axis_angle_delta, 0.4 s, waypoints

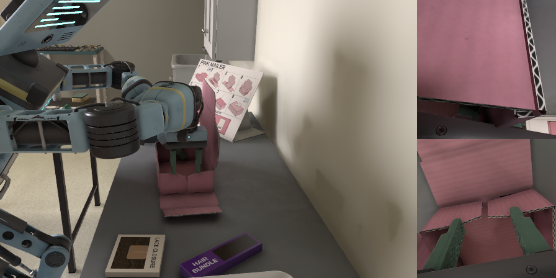R 562 -123 81, 0 1 -100, -100 1 0, 57. L 579 115 27, 56 6 -83, 1 100 8, 14. Base. Camera 437 -1088 538, 18 92 -35, 98 -18 2

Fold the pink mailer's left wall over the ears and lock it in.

right position: 0.0 -1.7 2.5; rotation: -0.08 0.05 -1.00 11.5; gripper: 3.6
left position: 0.3 0.0 -1.4; rotation: 0.61 -0.79 -0.06 1.4; gripper: 1.2
base: 0.0 0.0 0.0
